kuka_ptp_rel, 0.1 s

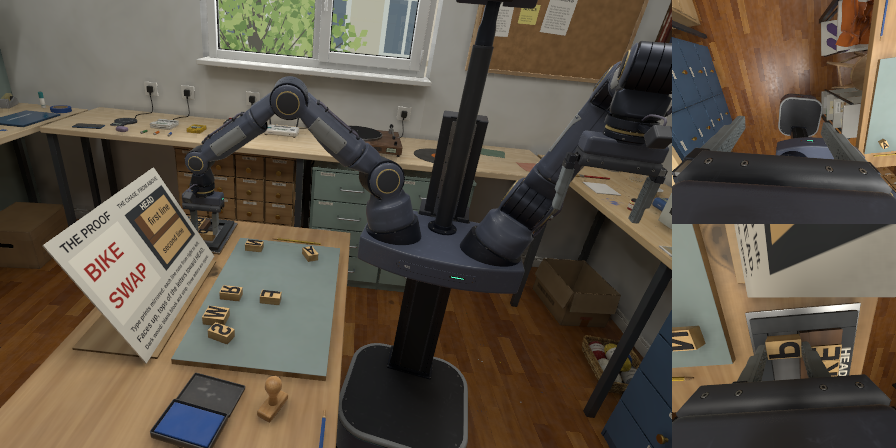R joints 60 35 -19 75 7 52 -91, 210 -695 53, 0 0 -100, 23 -97 0, 49. L joints -16 15 0 69 -20 101 13, 443 219 415, 0 0 -100, 0 -100 0, 110. Torso joints 573. Base. Camera 1176 -52 667, -87 -21 -45, -28 96 8

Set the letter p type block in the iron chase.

R: PTP_REL {A1 0.16, A2 0.38, A3 0.08, A4 -0.25, A5 0.09, A6 -0.12, A7 -0.07}
R: GRIP(46.3)
